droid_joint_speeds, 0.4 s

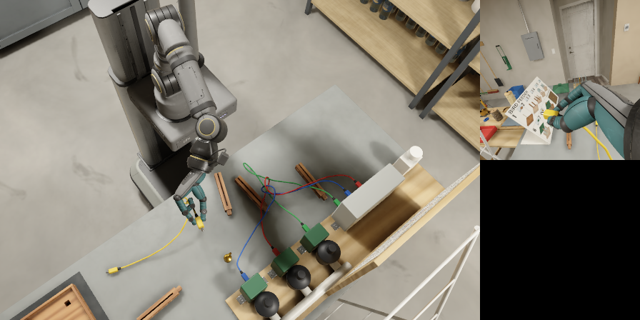R joints 7 0 -8 103 114 -42 -31, 524 -237 398, 81 -23 -55, -27 -96 0, 4, tips 14 26 105, 13 47 106, 6 38 53. Torso joints 564. Base. Camera 800 -377 1350, -32 30 -90, 63 78 4

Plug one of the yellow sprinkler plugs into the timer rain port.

[0.00, 0.00, 0.00, 0.00, 0.00, 0.01, 0.00, 1.00, 0.000, 0.000, 0.000, 0.000, 0.000, 0.000, 0.000, 0.000, 0.000, 0.000, 0.031, 0.233, 0.005]
